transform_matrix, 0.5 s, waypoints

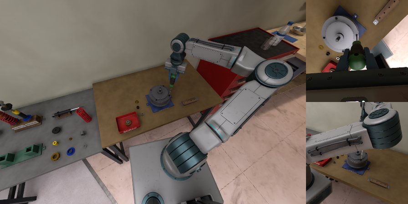R 488 -101 275, 1 0 -100, -58 -81 -1, 31. Base. Head -12 55. Camera -6 134 796, 55 -12 -82, -22 -98 0
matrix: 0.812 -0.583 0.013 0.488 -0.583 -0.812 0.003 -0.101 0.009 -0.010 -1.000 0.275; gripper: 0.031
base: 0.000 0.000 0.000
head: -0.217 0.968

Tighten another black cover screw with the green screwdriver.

matrix: 0.235 -0.972 0.002 0.486 -0.972 -0.235 -0.006 -0.100 0.006 0.000 -1.000 0.269; gripper: 0.022
head: -0.216 0.968
